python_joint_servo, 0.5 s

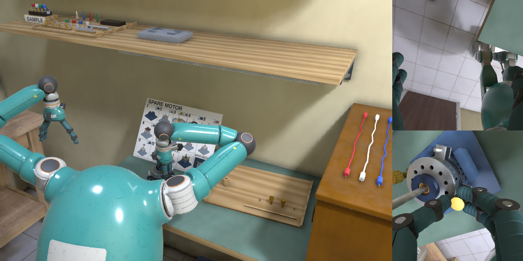R joints 115 64 -49 143 -80 96 63, 344 -92 981, 27 14 -95, -68 -68 -29, 8, tips 0 -15 145, 12 7 145, -12 13 147. L joints 127 109 -57 122 -52 115 -37, 319 341 1095, 0 0 -100, 0 -100 0, 126, tips 0 75 145, 12 -74 147, -12 -74 147. Torso joints 379. Camera -834 -500 1815, 86 20 -46, 22 -98 0
right.servo_j([2.001, 1.113, -0.857, 2.494, -1.388, 1.676, 1.095])
right.gripper.move(0.008)
right.move_thumb(0.000, -0.015, 0.145)
right.move_index(0.012, 0.007, 0.145)
right.move_middle(-0.012, 0.013, 0.147)
left.servo_j([2.212, 1.904, -0.990, 2.127, -0.899, 2.003, -0.654])
left.gripper.move(0.126)
left.move_thumb(0.000, 0.075, 0.145)
left.move_index(0.012, -0.074, 0.147)
left.move_middle(-0.012, -0.074, 0.147)
torso.move(0.379)

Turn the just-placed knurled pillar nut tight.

right.servo_j([2.040, 1.145, -0.914, 2.495, -1.390, 1.628, 2.223])
right.gripper.move(0.000)
right.move_thumb(0.000, -0.007, 0.141)
right.move_index(0.012, 0.002, 0.144)
right.move_middle(-0.012, 0.002, 0.143)
left.servo_j([2.208, 1.905, -0.994, 2.127, -0.903, 1.999, -0.659])
torso.move(0.380)
